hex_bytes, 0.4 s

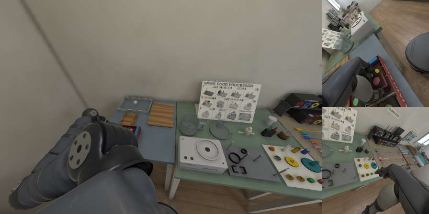R 489 309 78, 0 100 0, 81 0 59, 96, tips 15 -12 123, 21 106 124, 4 106 125, -13 107 122, -28 104 102. L -263 594 362, 0 100 0, -99 0 12, 21, tips 15 -22 124, 15 -72 125, 6 -43 69, -10 -41 61, -22 -40 55. Base. Head 54 41. Camera 661, 0 66 75, 100 0 0

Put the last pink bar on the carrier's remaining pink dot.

80080080080080080000080080080080080080080080080080080080080080080080887C806800800800EEF800800800800800800800800800800800800800800800800800800800800
